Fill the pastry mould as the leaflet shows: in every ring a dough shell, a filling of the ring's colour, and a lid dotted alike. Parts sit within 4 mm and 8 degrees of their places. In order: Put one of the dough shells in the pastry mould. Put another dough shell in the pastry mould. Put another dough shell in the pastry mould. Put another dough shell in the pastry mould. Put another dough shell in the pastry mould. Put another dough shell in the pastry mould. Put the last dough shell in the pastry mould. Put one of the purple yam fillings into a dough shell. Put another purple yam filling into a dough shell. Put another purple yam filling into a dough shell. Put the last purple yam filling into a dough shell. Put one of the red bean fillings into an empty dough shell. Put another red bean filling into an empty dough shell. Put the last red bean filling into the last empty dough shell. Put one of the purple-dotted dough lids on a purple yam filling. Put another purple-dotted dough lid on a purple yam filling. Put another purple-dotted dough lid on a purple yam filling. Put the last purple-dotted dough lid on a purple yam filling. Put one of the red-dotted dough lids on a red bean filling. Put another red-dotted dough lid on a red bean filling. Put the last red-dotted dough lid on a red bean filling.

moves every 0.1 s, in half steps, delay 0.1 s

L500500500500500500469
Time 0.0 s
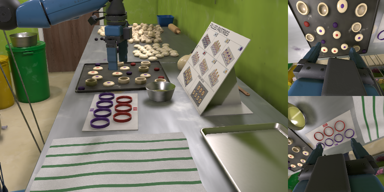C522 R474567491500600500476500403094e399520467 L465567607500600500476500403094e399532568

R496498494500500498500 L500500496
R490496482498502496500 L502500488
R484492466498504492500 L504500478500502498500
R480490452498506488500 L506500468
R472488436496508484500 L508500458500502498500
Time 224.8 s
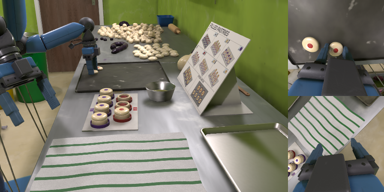C522 R434573409548582470447500415094e361567476 L432610612507600498482500402048e355567583

hold
L500486500500500498500
L502474496
L508464482500500496500
L516460466
L524460444498500496500
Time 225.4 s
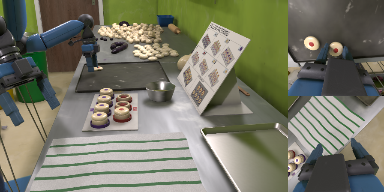C522 R434573409548582470447500415094e361567476 L433605610509600498482500402048e355567584

L532464426498500496500
L536472412
L540478404498500498500
L542482400
L542484398498500498500
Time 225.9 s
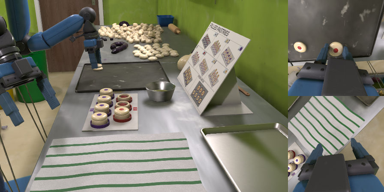C522 R434573409548582470447500415094e361567476 L442595587512599498482500402048e363567587

L544486398
L542490398
L542492398
L542494398
L544496398
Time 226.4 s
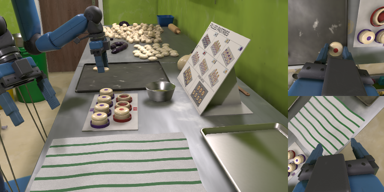C522 R434573409548582470447500415094e361567476 L453592561512599498482500402048e375567584

L544498398
L542500396500500500500
L542500396
L542502398498500502500
L542504400
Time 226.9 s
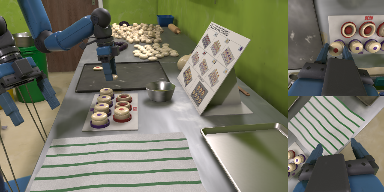C522 R434573409548582470447500415094e361567476 L465592530512599498482501402048e395560568

L540506408500500502500
L534508420500500502500
L528510434500500502500
L522512448500500502500
L516512464498500502500
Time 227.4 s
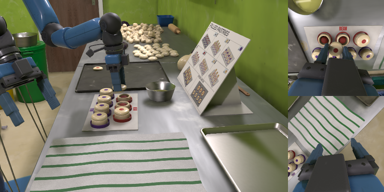C522 R434573409548582470447500415094e361567476 L474595507509600499482501402048e407550555

L508510478498500502500
L504508490500500502500
L502504496500500502500
L500502498
hold
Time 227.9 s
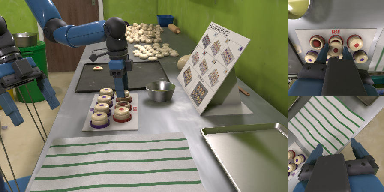C522 R434573409548582470447500415094e361567476 L476597503507600499482500402048e409547552

L500500500
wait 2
L500508502
L500516502
L500524502
L500528500
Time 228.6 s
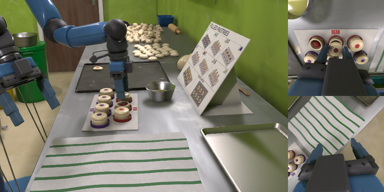C522 R434573409548582470447500415094e361567476 L476599503507600499482500402048e409548553

L500524500
L500516500
L500510500
L498508500
L498506500
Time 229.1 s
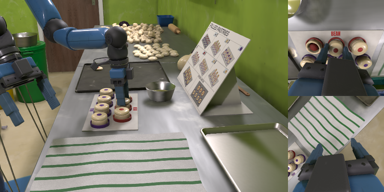C522 R434573409548582470447500415094e361567476 L476605503507600499482500402048e409548553

hold
L500500500
hold
hold
L500500500500500500516
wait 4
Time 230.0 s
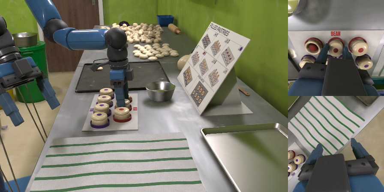C522 R434573409548582470447500415094e361567476 L476606503507600499482500402061e409548553

hold
L500492500
L500482502500500498500
L498472512500500496500
L492468528500500494500
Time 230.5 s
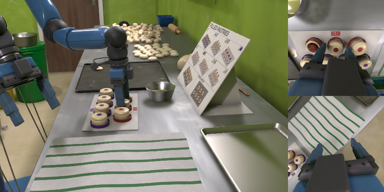C522 R434573409548582470447500415094e361567476 L476603503508600499482500402064e408549554

L486468548498500492500
L478474568498500494500
L474480584500500496500
L472484594500500496500
L470488598500500496500
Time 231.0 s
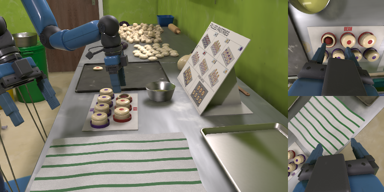C522 R434573409548582470447500415094e361567476 L471595521514599497482500402064e397559566

L468490598
L466492598
L468494600
L468494600500500498500
L468496600
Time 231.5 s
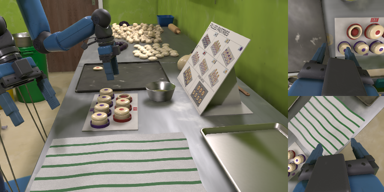C522 R434573409548582470447500415094e361567476 L463593545516599497482500402064e386564577

L468498600502500500500
L466498600
L466500600
L468502600
L468502600
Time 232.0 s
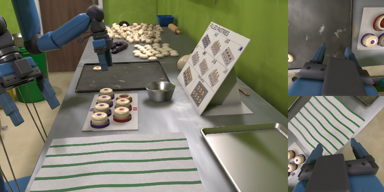C522 R434573409548582470447500415094e361567476 L454592573516599497482500402064e373567586

L468502600502500502500
L468504600
L468506600502500502500
L466506600502500504500
L466508600
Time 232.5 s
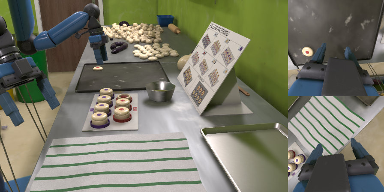C522 R434573409548582470447500415094e361567476 L445593603515599497481500402064e365567587

L468512596502500504500
L472514586502500506500
L476514574502500506500
L480514560504500506500
L486514544504498506500
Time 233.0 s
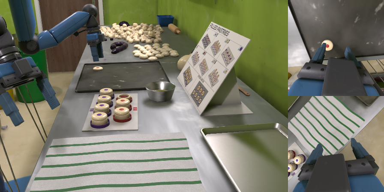C522 R434573409548582470447500415094e361567476 L437596625511599497481499402064e367567589

L490514528502498506500
L494512516502500506500
L498508508
hold
hold
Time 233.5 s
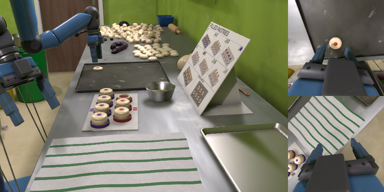C522 R434573409548582470447500415094e361567476 L435599632507600499482500402064e369567590

hold
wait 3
L498512500
L498524500
L498536500
L498542500
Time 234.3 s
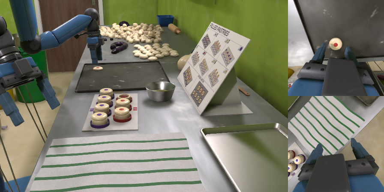C522 R434573409548582470447500415094e361567476 L435603632507600499482500402064e367567589

L498538500
L500526500
L500516500500500500500
L500508500
L500502500
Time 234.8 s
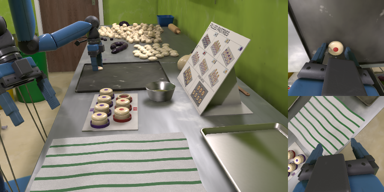C522 R434573409548582470447500415094e361567476 L435611632506600499482500402064e366567588

hold
L500500500
hold
L500500500500500500483
hold
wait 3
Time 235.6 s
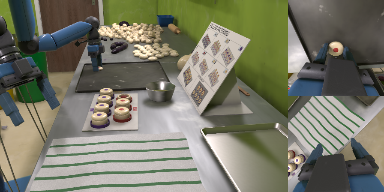C522 R434573409548582470447500415094e361567476 L435611632506600499482500402050e366567588

hold
hold
L500498500
L500496500
L500494500
L500494500
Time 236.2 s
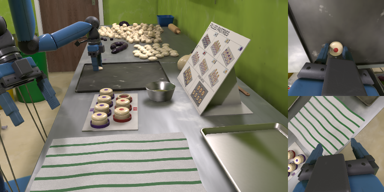C522 R434573409548582470447500415094e361567476 L435611632506600499482500402048e366567588

L500494500
hold
L500498500
hold
L500496500
L500486500500500498500
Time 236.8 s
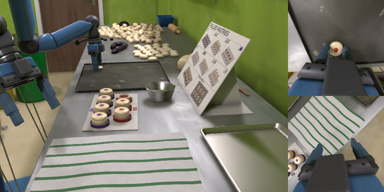C522 R434573409548582470447500415094e361567476 L435610632506600499482500402047e366567589

L502472494
L508462480500500496500
L516458462498500496500
L524462440498500496500
L530466422500500496500
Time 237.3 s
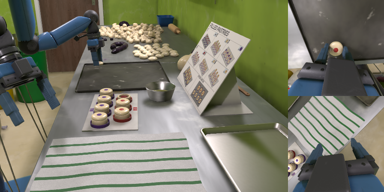C522 R434572409548582470447500415094e361567476 L437601626510600498482500402047e366567588

L534472410
L538476402498500498500
L538482400
L538486398498500498500
L540488398
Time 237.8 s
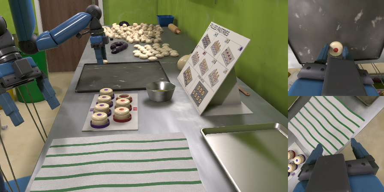C522 R434573409548582470447500415094e361567476 L446595603511599499482501402047e367567588

L540490398
L540492398
L538496396
L538496396
L540498398
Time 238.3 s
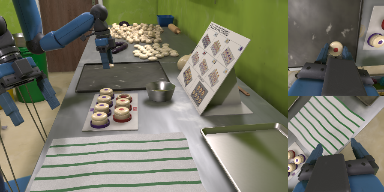C522 R434573409548582470447500415094e361567476 L457592571512599499482501402047e380566584

L540500398
L540502398
L540504396500500502500
L538504400
L534506408498500502500
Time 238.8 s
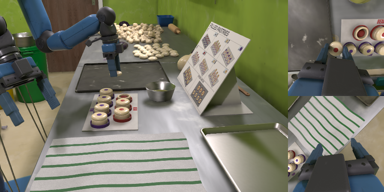C522 R434573409548582470447500415094e361567476 L467592546511599499482501402047e392562576

L530510420498500502500
L524510436500500502500
L518510450500500502500
L512512466498500504500
L508510480
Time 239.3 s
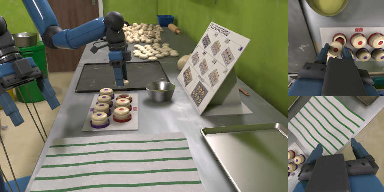C522 R434573409548582470447500415094e361567476 L474595525509600499482501402047e402556565

L504508490500500502500
L502504496
hold
hold
hold
hold
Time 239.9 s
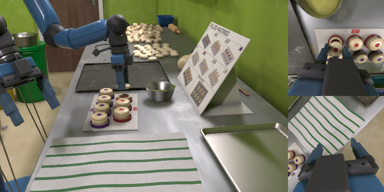C522 R434573409548582470447500415094e361567476 L475597522507600499482500402047e404554563

L500500500
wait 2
L500506500
L498514500
L498524502
L500528502
L500522500
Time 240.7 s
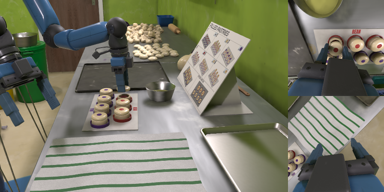C522 R434573409548582470447500415094e361567476 L475601522507600499482500402047e403555564

L500514500
L500510500
L500508500
L498506500
L498504500
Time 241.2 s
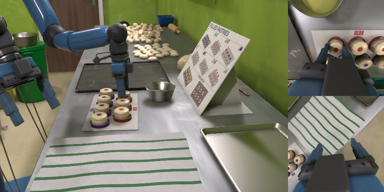C522 R434573409548582470447500415094e361567476 L475605522507600499482500402047e403555564

L500502500
hold
hold
L500498500500500500523
hold
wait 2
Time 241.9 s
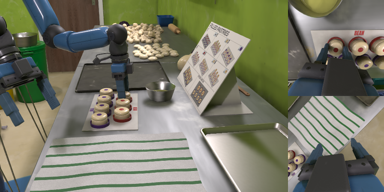C522 R434573409548582470447500415094e361567476 L475605522507600499482500402053e403555564

hold
hold
L500498500
L500488500
L500474500
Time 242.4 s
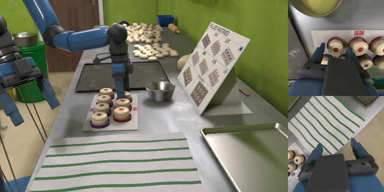C522 R434573409548582470447500415094e361567476 L475604522507600499482500402070e403555564

L500456500500500498500
L500440500500500496500
L498424500498502492500
L496412500498502488500
L492410502498500484500
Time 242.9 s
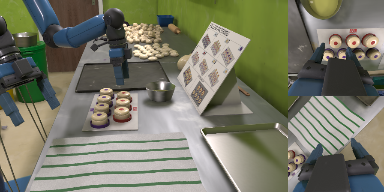C522 R434573409548582470447500415094e361567476 L475589522512599498482500402070e403555563

L488418502498498480500
L484442502496500480500
L484466504496500482500
L486490504
L488506502500500496500
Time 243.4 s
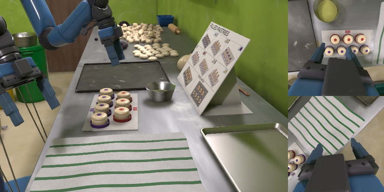C522 R434573409548582470447500415094e361567476 L472572523529596494482500402070e399557564

L494508500
L498506500
L500504500502500502500
hold
hold
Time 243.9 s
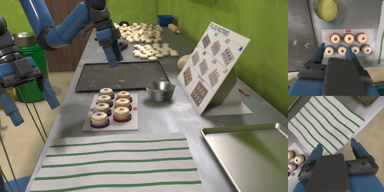C522 R434573409548582470447500415094e361567476 L470574523529596495482501402070e396558565

hold
hold
hold
hold
hold
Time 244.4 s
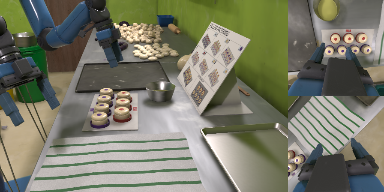C522 R434573409548582470447500415094e361567476 L470574523529596495482501402070e397558565

hold
hold
hold
hold
hold
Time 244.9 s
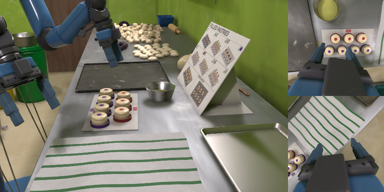C522 R434573409548582470447500415094e361567476 L470574523529596495482501402070e397558565

done
